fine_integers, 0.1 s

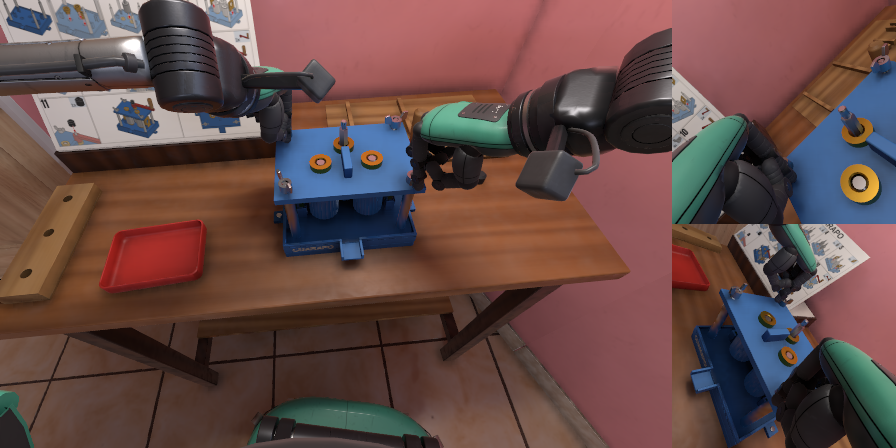R 424 -69 977, 10 15 -98, 61 78 18, 0, tips 21 44 80, 17 47 124, 6 43 75, -10 40 66, -22 39 59. L 503 130 976, 17 -2 -99, -98 6 -17, 0, tips 21 -44 80, 17 -46 124, 6 -43 75, -10 -40 66, -22 -39 60. Base. Head 6 46. Camera 142 7 1265, 58 8 -81, 11 -99 -2
42403,-6942,97661,10028,29176,2670,0,2085,4373,8033,1727,4725,12435,622,4338,7473,-993,4045,6600,-2219,3875,5947,50294,13037,97641,-20752,22003,-1955,0,2132,-4385,8030,1747,-4617,12389,586,-4322,7469,-996,-3990,6637,-2247,-3882,5983,0,0,0,1108,8037

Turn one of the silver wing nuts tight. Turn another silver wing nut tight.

42593,-5728,97724,10022,29170,2648,0,2085,4385,7991,1634,4986,12522,640,4388,7507,-991,4065,6613,-2172,3889,5921,50335,13528,97694,-20809,21914,-1924,0,2132,-4422,8032,1647,-5017,12389,583,-4384,7521,-998,-3990,6627,-2242,-3884,5974,15,-6,-2,1113,8035
